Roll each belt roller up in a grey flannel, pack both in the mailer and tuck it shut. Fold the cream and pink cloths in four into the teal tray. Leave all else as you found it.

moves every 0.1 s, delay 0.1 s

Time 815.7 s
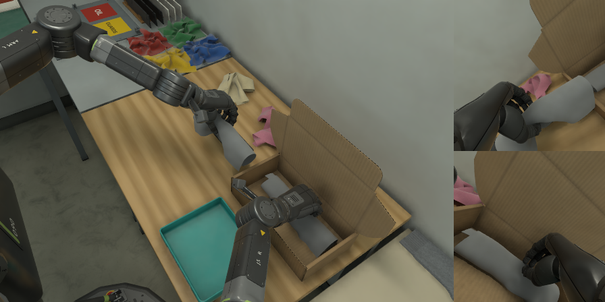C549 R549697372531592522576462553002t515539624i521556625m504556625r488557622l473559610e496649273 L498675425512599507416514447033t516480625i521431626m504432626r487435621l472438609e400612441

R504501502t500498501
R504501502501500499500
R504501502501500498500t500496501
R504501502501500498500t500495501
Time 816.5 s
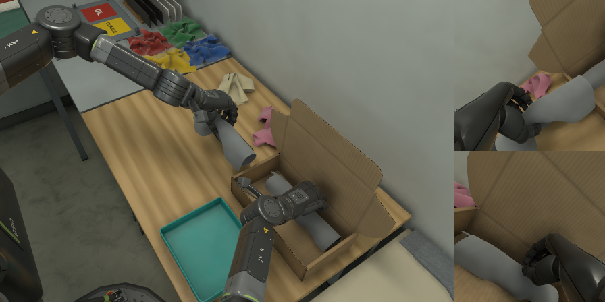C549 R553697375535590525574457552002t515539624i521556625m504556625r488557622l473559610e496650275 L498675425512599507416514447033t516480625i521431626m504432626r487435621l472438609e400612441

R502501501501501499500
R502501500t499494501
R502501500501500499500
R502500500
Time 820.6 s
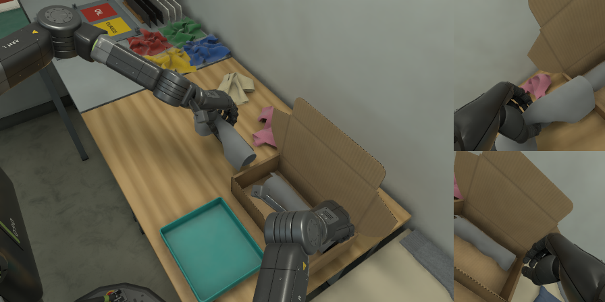C549 R551670341514599510578483561004t515537625i521556625m504556625r488557622l473559610e501628245 L498675425512599507416514447033t516480625i521431626m504432626r487435621l472438609e401612440

B503468502
B503457502
B504452501
B504454501
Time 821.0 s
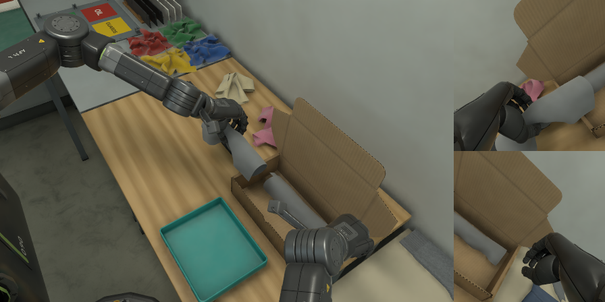C549 R562671327513599510577483561004t515537625i521556625m504556625r488557622l473559610e511628232 L508675411511599507416514447033t516480625i521431626m504432626r487435621l472438609e411612426

B504460502
B503472502
B501488501
hold
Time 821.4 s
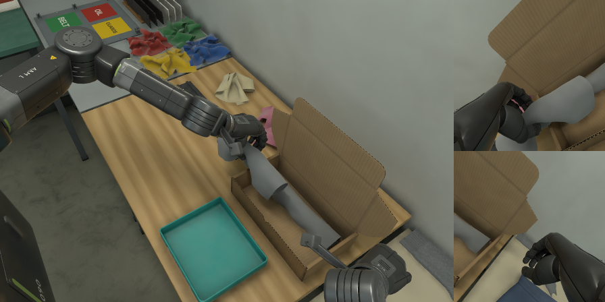C549 R570671317513599511577483561004t515537625i521556625m504556625r488557622l473559610e520628223 L516675401511599508417514447033t516480625i521431626m504432626r487435621l472438609e417612417

hold
hold
hold
hold
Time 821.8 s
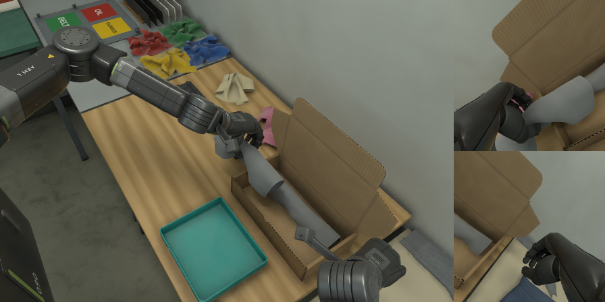C549 R569670319514599510577483562004t515537625i521556625m504556625r488557622l473559610e519628223 L515675403512599507417514447033t516480625i521431626m504432626r487435621l472438609e418612417

hold
hold
hold
hold
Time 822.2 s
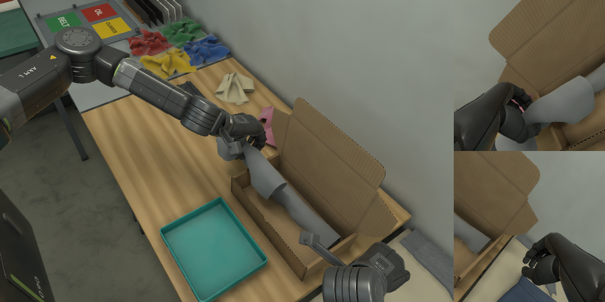C549 R569671318513599510577483561004t515537625i521556625m504556625r488557622l473559610e519628223 L515675402511599507417514447033t516480625i521431626m504432626r487435621l472438609e418612417

hold
L502498494499500501500
L506498488498500502500
L510498483498499503500
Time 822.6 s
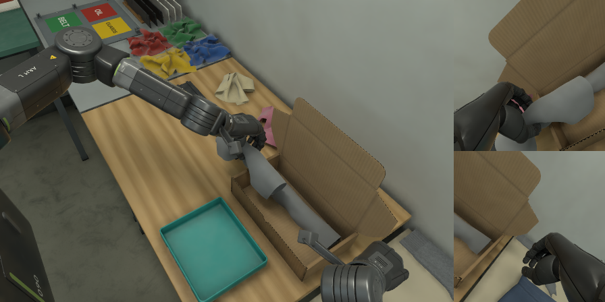C549 R569671319513599510577483562004t515537625i521556625m504556625r488557622l473559610e519628223 L516675400510599506416512446033t516480625i521431626m504432626r487435621l472438609e420612416

L511498480497499504500
L513498478497499505500
L514499476496499505500
L514499476496499505500e525497483
